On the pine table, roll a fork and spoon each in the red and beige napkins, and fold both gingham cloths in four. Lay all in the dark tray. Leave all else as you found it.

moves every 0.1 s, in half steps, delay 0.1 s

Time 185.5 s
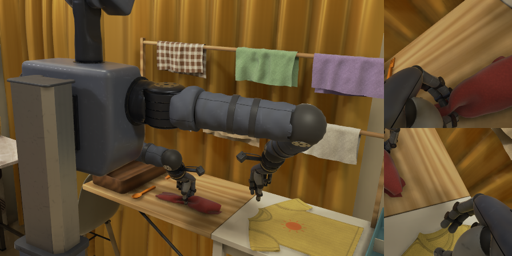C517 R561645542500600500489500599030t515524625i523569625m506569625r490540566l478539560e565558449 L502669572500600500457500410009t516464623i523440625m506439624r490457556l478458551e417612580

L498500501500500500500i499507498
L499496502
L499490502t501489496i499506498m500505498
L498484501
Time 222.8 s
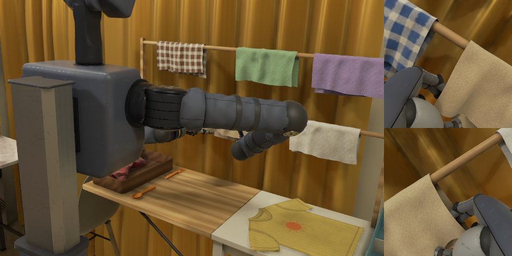C517 R560612604479525594594477527025t515527625i524568625m506568625r490540566l478539560e568565491 L520615630595525516510523403025t515473624i523433625m506433625r490460566l479461560e398615586

R503504497t500505500i500496500m500496500 L497502503t500496500i500505500m500505500
R503502497i500496500m500496500 L495500504t500496500i500505500m500505500
R503502497t500505500i500495500m500495500 L495500504t500496500i500505500m500505500
R503504497t500505500i500495500m500496500 L497500503t500496500i500505500m500505500
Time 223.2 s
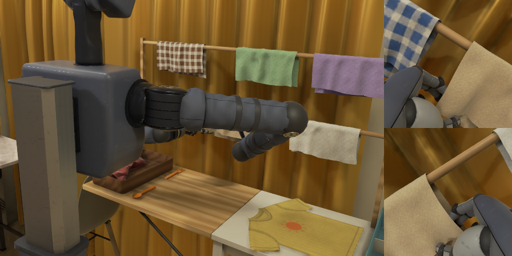C517 R561613604479525594594478527016t515533625i524563625m506564625r490540566l478539560e568565490 L519615631595525516510523403015t515468624i523439625m506438626r490460566l479461560e398615586

Rt500505500i500495500m500495500 L497500503t500495500i500505500m500506500
R501502498t500505500i500495500m500495500 Lt500495500i500505500m500506500
Rt499505500i500495500m500495500 L498500501t499495500i500505500m500506500
Rt499505500i500495500m500495500 Lt499495500i500506500m500506500
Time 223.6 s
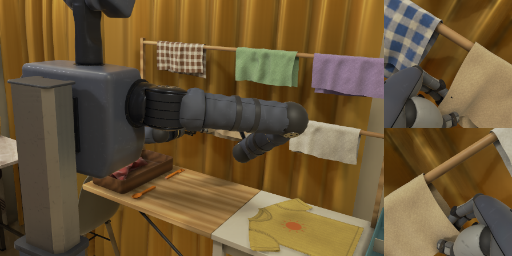C517 R562614603479525594594477527004t516538625i524557625m506558625r490540566l478539560e568565490 L519615632595525516510523403003t516463625i523445626m506445626r490460566l479461560e397615586

Rt500506500i500495500m500495500 Lt500495500i500506500m500506500
Rt500506500i500495500m500495500 Lt500494500i500506499m500506500
Ri500494500m500495500 Lt500493499i500505498m500505499
Rt500506499i499493499m500494500 Lt500493498i499504499m500504498
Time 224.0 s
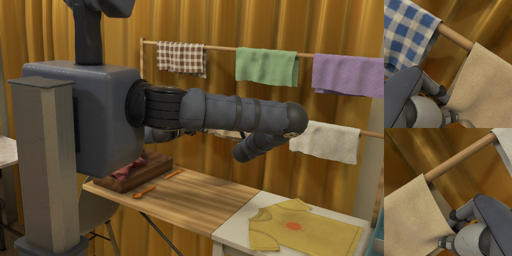C517 R562614603479525594594477527000t515542626i525553626m507554626r490540566l478539560e568565490 L518615632595525516510523403000t515462626i524450626m507450627r490460566l479461560e397615586

Rt500507498i499496499m500497499 Lt501484494i498508497m499509495r500500498l500499498
R499498498t501516495i497493497m499494496r500500499l500500499 L499498498t502476491i496511496m498512493r500500497l501500497
R496498495t502525491i496490496m499490494r500500497l501500497 L496498495t503474489i496512495m498513492
R493498490498498501500t503529489i496487495m498488493 L493496490499500502500r500500497l501500497
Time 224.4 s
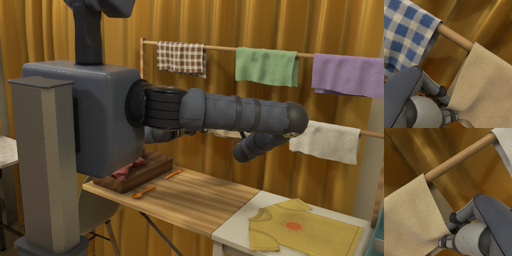C517 R562614603479525594594478527000t515542626i524551626m507552626r490540565l478539559e568565489 L518615631595525516510523403000t515460625i524452625m505451626r490460564l479461557e397615586

R491496484496496501500t503528489r500500497 L489494485497502503500r500500497
R487494479494496502500r500500497l501501497 L486494481497504503500l500500498
R485492477494498502500i495489495 L483494478497504505500r500500497l500500498e479490513
R484492476494498502500r500500497 L482492476495504506500l500500498e477488513
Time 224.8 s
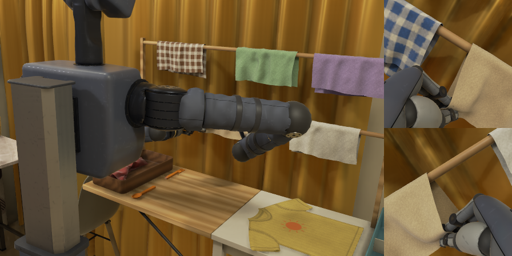C517 R559613599477528593593480529000t513544625i525549625m503552626r490540562l479540556e569564486 L516614628595528514508521403000t515459625i525452625m505453625r490460561l479461555e394614587

R482494476494496502500r500500497l500500498 L482490476495504506500r500499497l500499498e480490510
R485494477494496502500l500500498 L483494478l500499498e481492508
R487496479496496501500r500501497l500500498 L485494479497504503500e483494507
R490498482496496501500l500501498 L489494485497504503500r500499499l500499499
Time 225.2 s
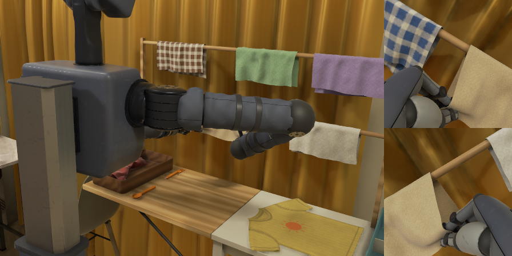C517 R556612594474532591593482532000t512545625i523550626m503552626r490540559l479540553e569562480 L512613623594532511505519402000t516459625i525452625m505453625r490459558l479460552e389612589

R492496488 L493494490499502502500l500499499
Rr499501499 L494498495499500502500
R498500499l500501499 Lr499499499l500499499
Rr499501499 L500500500
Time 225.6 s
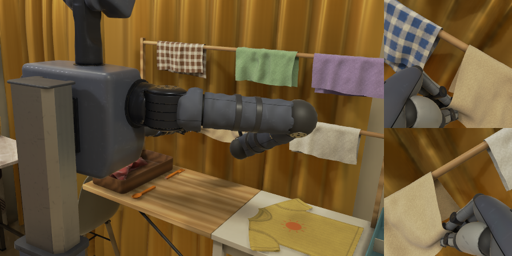C517 R554611591473533590593483534000t512545625i523550626m503552626r490541557l479541551e569561477 L510612621594534510504517402000t516459625i525452625m505453625r490459557l478459551e387612590

Rr500502499 Lr499499499
Lr500499499
hold
hold
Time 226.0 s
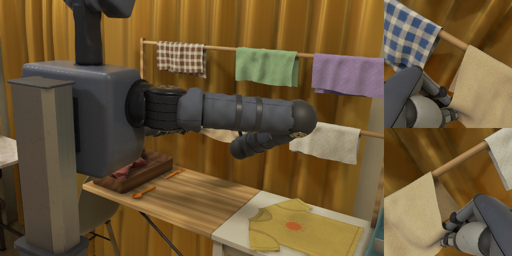C517 R554611591473533590593483534000t512545625i523550626m503552626r490543556l478542551e569561477 L510612621594534510504517402000t516459625i525452625m505453625r490457556l478458551e387612590

hold
hold
hold
hold
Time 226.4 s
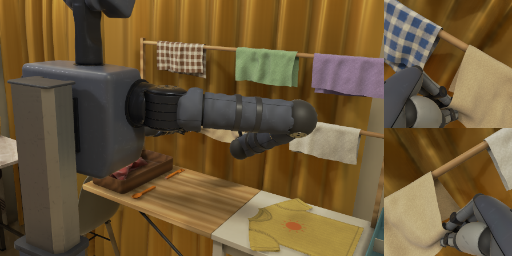C517 R554611591473533590593483534000t512545625i523550626m503552626r490543556l478542551e569561477 L510612621594534510504517402000t516459625i525452625m505453625r490457556l478458551e387612590

hold
R497498497498500501500 L497498497
R495498491496498501500 L496498493498502501500
R492496486496498499500 L490496486497502503500
R488494481496498499500 L485492479497502505500
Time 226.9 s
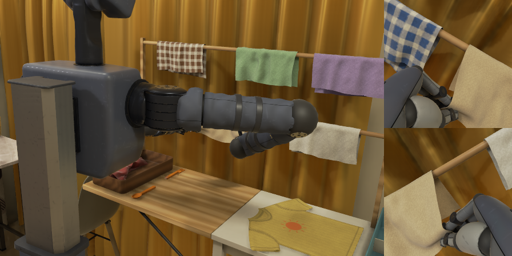C517 R553611590472535590592484535000t512545625i523550626m503552626r490543556l478542551e570561476 L510612620594534508503516401000t516459625i525452625m505453625r490457556l478458551e387611590

R484494476494496502500 L482492476497504505500
R481492472492496502500 L481492472496506507500
R480492468490496501500 L479492471496504507500e481482512
R479494467490494501500 L478490469496504507500
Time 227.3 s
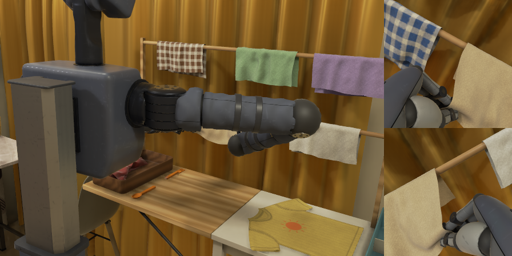C517 R550610585470539587592487538000t512545625i523550626m503552626r490543556l478542551e569560471 L506610614592539505499514401000t516459625i525452625m505453625r490457556l478458551e383610591

R478492469492494502500 L478492469494506508500
R481492470492496500500 L479494471494506508500
R481494472492496500500 L481492472496504507500
R482496474492494502500 L484494474496504507500t502476490
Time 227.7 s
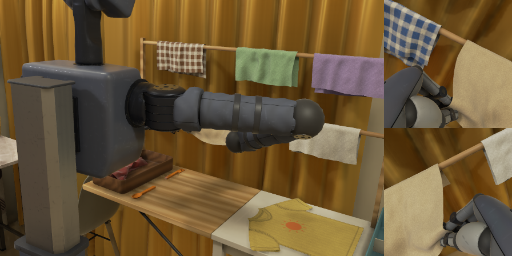C517 R545609577467545583590490542000t512545625i523550626m503552626r490543556l478542551e568558463 L501609607590544500495510401000t516459625i525452625m505453625r490457556l478458551e379607593

R484496476492494500500 L485496477496506507500
R485496477492496500500e496484480 L485496477496506507500e493492504
R485496479492496502500e498468492 L485496477498504507500e492486509
R486498481494496502500e497474490 L486496481497504505500
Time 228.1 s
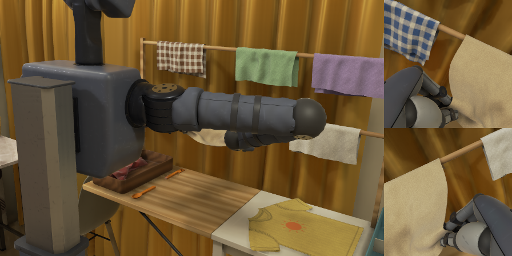C517 R541608572463549579589493546000t512545625i523550626m503552626r490543556l478542551e567556457 L497608601587549496491507401000t516459625i525452625m505453625r490457556l478458551e377605594

R490502486e498492488 L486496481495504506500
Re499502496 L485496477496504507500
L489498485497504505500
R500500500500498500500 L496500493499502502500
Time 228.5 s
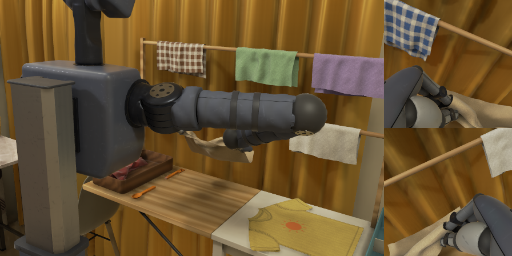C517 R540608569462550578588495547000t512545625i523550626m503552626r490543556l478542551e567553456 L494607596585553492488504401000t516459625i525452625m505453625r490457556l478458551e375603596

hold
hold
hold
hold
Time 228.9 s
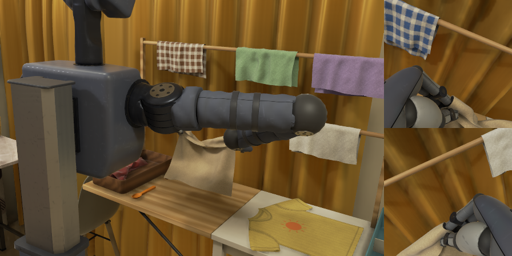C517 R539608569461550577588495548000t512545625i523550626m503552626r490543556l478542551e567554455 L494607596584553491488503401000t516459625i525452625m505453625r490457556l478458551e375602596

hold
hold
hold
hold
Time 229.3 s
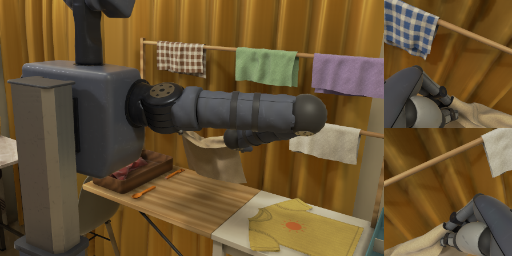C517 R540608569461550577588495548000t512545625i523550626m503552626r490543556l478542551e567554455 L494607596584553491488503401000t516459625i525452625m505453625r490457556l478458551e375602596

hold
hold
hold
hold
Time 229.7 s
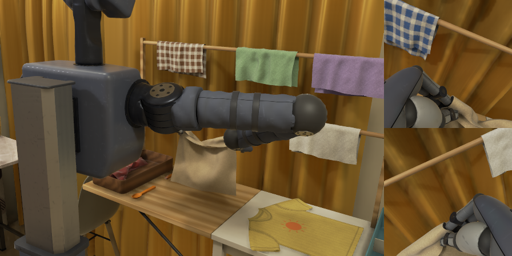C517 R540608569461550577588495548000t512545625i523550626m503552626r490543556l478542551e567554455 L494607596584553491488503401000t516459625i525452625m505453625r490457556l478458551e375602596

hold
hold
hold
hold
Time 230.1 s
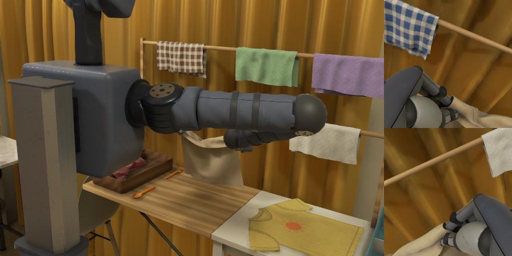C517 R540608569461550577588495548000t512545625i523550626m503552626r490543556l478542551e567554455 L494607596584553491488503401000t516459625i525452625m505453625r490457556l478458551e375602596

hold
hold
hold
hold
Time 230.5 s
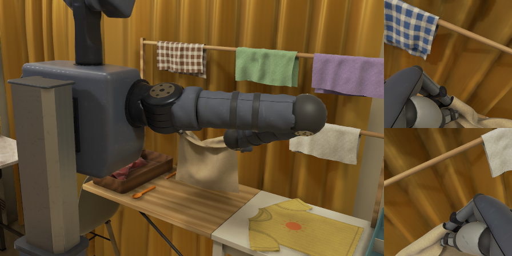C517 R540608569461550577588495548000t512545625i523550626m503552626r490543556l478542551e567554455 L494607596584553491488503401000t516459625i525452625m505453625r490457556l478458551e375603596

hold
hold
hold
hold
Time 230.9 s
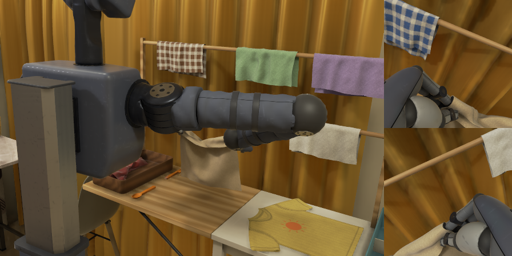C517 R540608569461550577588495548000t512545625i523550626m503552626r490543556l478542551e567554455 L494607596584553491488503401000t516459625i525452625m505453625r490457556l478458551e375602596

hold
hold
hold
hold
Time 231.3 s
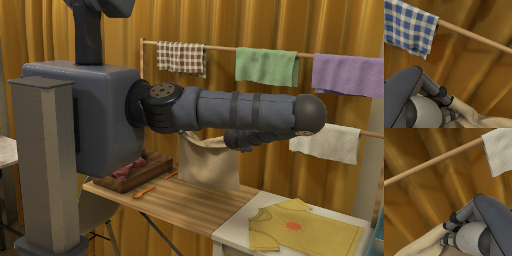C517 R540608569461550577588495548000t512545625i523550626m503552626r490543556l478542551e567554455 L494607596584553491488503401000t516459625i525452625m505453625r490457556l478458551e375602596

hold
hold
hold
hold
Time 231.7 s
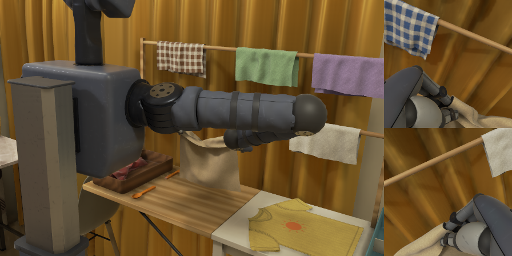C517 R540608569461550577588495548000t512545625i523550626m503552626r490543556l478542551e567554455 L494607596584553491488503401000t516459625i525452625m505453625r490457556l478458551e375602596

hold
hold
hold
hold
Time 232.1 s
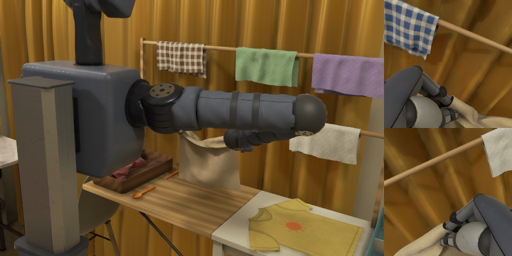C517 R540608569461550577588495548000t512545625i523550626m503552626r490543556l478542551e567554455 L494607596584553491488503401000t516459625i525452625m505453625r490457556l478458551e375602596

hold
hold
hold
hold
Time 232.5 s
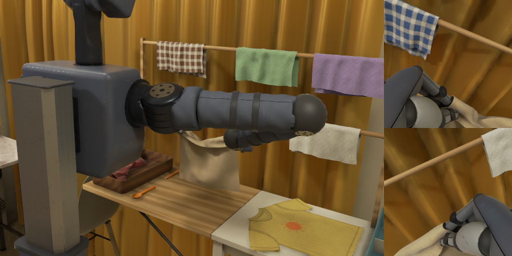C517 R540608569461550577588495548000t512545625i523550626m503552626r490543556l478542551e567554455 L494607596584553491488503401000t516459625i525452625m505453625r490457556l478458551e375602596

hold
hold
R502500501500498500500 L501498502
R502498501500494500500 L503498503
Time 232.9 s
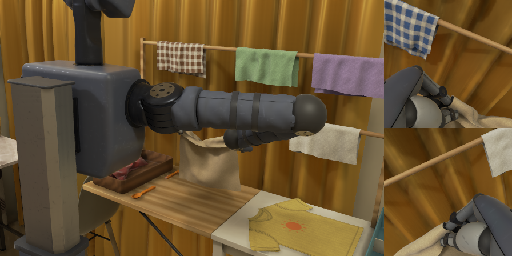C517 R540608569461550577588495548000t512545625i523550626m503552626r490543556l478542551e567554455 L494607596584553491488503401000t516459625i525452625m505453625r490457556l478458551e375602596

R503498503500488500500 L504500505498500501500
R506500505501482502500 L504500507
R507498508501478504500 L507498510499502502500
R507498510499474502500 L508498512
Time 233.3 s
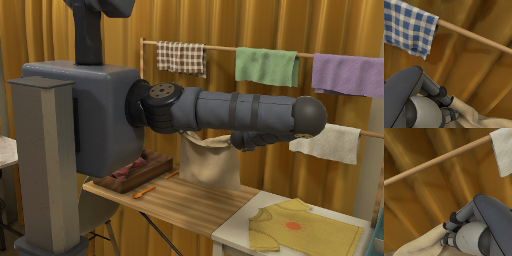C517 R540608570452549573582496557000t512545625i523550626m503552626r490543556l478542551e566554453 L495607597584554491488502401000t516459625i525452625m505453625r490457556l478458551e375602596

R510498512499470502500 L508498514499502502500
R510496512501470504500 L508500514
R509498508499472504500 L508500512498502501500
R508500506499474502500 L507498510499502502500
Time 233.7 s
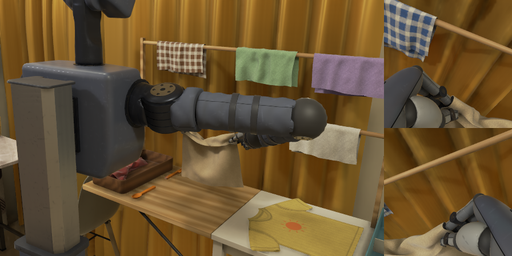C517 R541607572436548560568498574000t512545625i523551626m503552626r490543556l478542551e566555452 L497607600583555489486501401000t516459625i525452625m505453625r490457556l478458551e377601597

R509500508498476501500 L507498510499502502500
R510498512499472502500 L507498510499502502500
R508496514501472502500 L508500512499502502500
R508496512501474502500 L508500514501502502500
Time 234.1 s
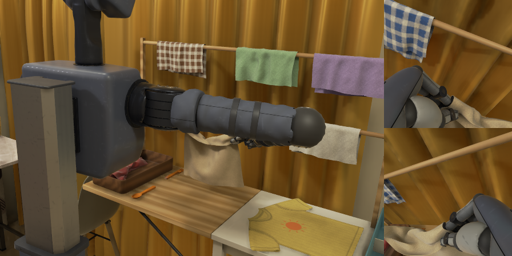C517 R543607574425548545552500586000t512545625i523551626m503553626r490543556l478542551e567561455 L498607603582556487484500401000t516459625i525452625m505453625r490457556l478458551e378599599

R507496510500476500500e504518528 L507500510501504502500
R505498511499478496500e504520526 L505500509501504504500
R505500509498478494500e504516526 L504500507501502504500
R505498509497478490500e504508528 L504500507499502504500
